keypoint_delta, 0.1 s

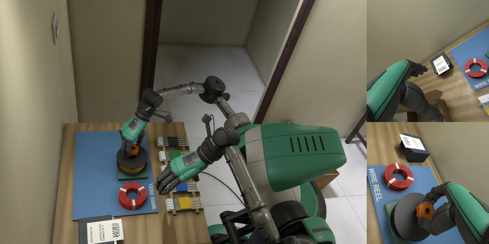R -47 1023 874, 0 100 1, -63 1 -78, 32, tips 17 23 124, 24 70 125, 7 70 125, -10 43 56, -22 41 51. L 107 836 604, 0 100 0, 96 0 28, 96, tips 15 12 123, 21 -106 124, 4 -106 125, -13 -107 122, -28 -104 102. Base. Camera 1154, 10 69 71, 99 -15 0

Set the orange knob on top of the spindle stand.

R498502501502501477501501523t504540483i498479494m499480492r500500500l500500500 L499500500 B500500500
